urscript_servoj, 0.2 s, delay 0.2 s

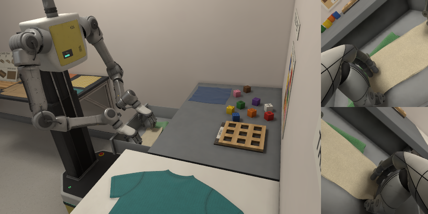R joints 9 20 -61 87 -22 -56 75, 484 -78 682, 5 0 -100, 100 3 5, 46, tips 14 20 134, 25 82 135, 6 82 135, -11 80 131. L joints 4 22 -55 91 -22 -54 68, 477 119 689, 5 0 -100, -100 4 -5, 46, tips 13 -20 134, 25 -82 135, 7 -82 135, -11 -80 132. Torso joints 837. Base. Camera 1180 -1021 1528, -41 78 -47, 91 41 -11
servoj([0.1590, 0.3527, -1.0704, 1.5107, -0.3912, -0.9857, 1.3133]) # right
rq_move(142) # right
set_thumb([0.014, 0.020, 0.134]) # right
set_index([0.025, 0.082, 0.135]) # right
set_middle([0.006, 0.082, 0.135]) # right
set_ring([-0.011, 0.080, 0.131]) # right
servoj([0.0665, 0.3890, -0.9524, 1.5868, -0.3840, -0.9377, 1.1917]) # left
rq_move(142) # left
set_thumb([0.013, -0.020, 0.134]) # left
set_index([0.025, -0.082, 0.135]) # left
set_middle([0.007, -0.082, 0.135]) # left
set_ring([-0.011, -0.080, 0.132]) # left
set_torso([0.837])
set_base([0.000, 0.000, 0.0000])

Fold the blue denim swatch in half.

servoj([0.1519, 0.3572, -1.0701, 1.5269, -0.3933, -0.9939, 1.3095]) # right
rq_move(136) # right
set_thumb([0.013, 0.018, 0.134]) # right
set_index([0.025, 0.083, 0.135]) # right
set_middle([0.006, 0.083, 0.135]) # right
set_ring([-0.011, 0.084, 0.131]) # right
servoj([0.0596, 0.3920, -0.9528, 1.6008, -0.3864, -0.9451, 1.1890]) # left
rq_move(137) # left
set_thumb([0.013, -0.018, 0.134]) # left
set_index([0.025, -0.083, 0.135]) # left
set_middle([0.007, -0.083, 0.135]) # left
set_ring([-0.011, -0.084, 0.132]) # left
set_base([0.000, 0.000, -0.0004])
